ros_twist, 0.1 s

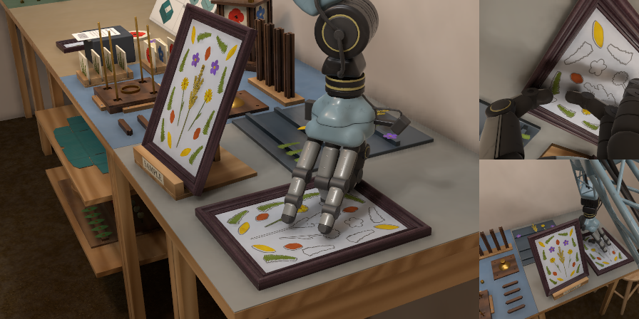R 737 -142 12, -1 -1 -100, -80 -60 2, 20, tips 0 -22 158, 30 123 158, 0 21 160, -30 124 157. Camera 252 -1013 560, 30 85 -44, 93 -36 -4

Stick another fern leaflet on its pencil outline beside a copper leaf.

twist: {linear: {x: -0.027, y: -0.051, z: 0.003}, angular: {x: 0.00, y: 0.00, z: 0.00}}
gripper: {position: 0.020}
thumb: {thumb_x: 0.000, thumb_y: 0.000, thumb_z: 0.000}
index: {index_x: 0.000, index_y: 0.000, index_z: 0.000}
middle: {middle_x: 0.000, middle_y: 0.000, middle_z: 0.000}
ring: {ring_x: 0.000, ring_y: 0.000, ring_z: 0.000}
